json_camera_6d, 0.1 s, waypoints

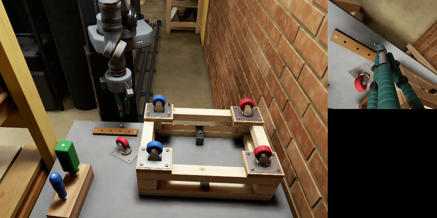R -175 13 1057, -1 76 65, 23 -63 74, 19. Base. Camera 775, 1 -76 -65
{"arm": {"position": [-0.175, 0.013, 1.057], "rotation": [-0.973, -0.157, 0.172, 0.233, -0.633, 0.738], "gripper": 0.019}, "base": [0.000, 0.000, 0.000]}

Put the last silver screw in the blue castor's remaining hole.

{"arm": {"position": [-0.175, 0.017, 1.061], "rotation": [-0.924, -0.260, 0.281, 0.382, -0.598, 0.705], "gripper": 0.019}, "base": [-0.001, 0.000, 0.000]}
